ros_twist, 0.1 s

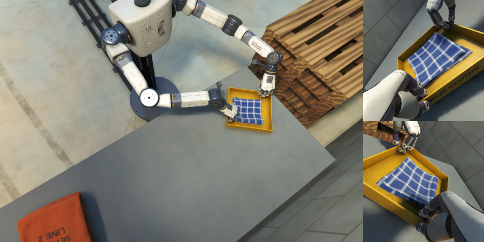R 673 56 852, 0 0 -100, 79 61 0, 0, tips 15 39 124, 22 52 125, 5 52 126, -12 53 122, -27 52 110. L 706 316 848, 0 0 -100, -62 78 -1, 0, tips 16 -40 125, 21 -53 125, 4 -53 125, -13 -53 122, -28 -52 110. Base. Camera 878 -531 2006, -28 29 -91, 68 73 2

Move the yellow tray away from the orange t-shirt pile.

right_twist: {linear: {x: 0.005, y: 0.025, z: -0.027}, angular: {x: 0.00, y: 0.00, z: 0.00}}
right_gripper: {position: 0.000}
right_thumb: {thumb_x: 0.000, thumb_y: 0.000, thumb_z: 0.000}
right_index: {index_x: 0.000, index_y: 0.000, index_z: 0.000}
right_middle: {middle_x: 0.000, middle_y: 0.000, middle_z: 0.000}
right_ring: {ring_x: 0.000, ring_y: 0.000, ring_z: 0.000}
right_little: {little_x: 0.000, little_y: 0.000, little_z: 0.000}
left_twist: {linear: {x: 0.013, y: 0.019, z: -0.018}, angular: {x: 0.00, y: -0.01, z: -0.07}}
left_gripper: {position: 0.000}
left_thumb: {thumb_x: 0.000, thumb_y: 0.000, thumb_z: 0.000}
left_index: {index_x: 0.000, index_y: 0.000, index_z: 0.000}
left_middle: {middle_x: 0.000, middle_y: 0.000, middle_z: 0.000}
left_ring: {ring_x: 0.000, ring_y: 0.000, ring_z: 0.000}
left_little: {little_x: 0.000, little_y: 0.000, little_z: 0.000}
cmd_vel: {linear: {x: 0.000, y: 0.000}, angular: {z: 0.00}}
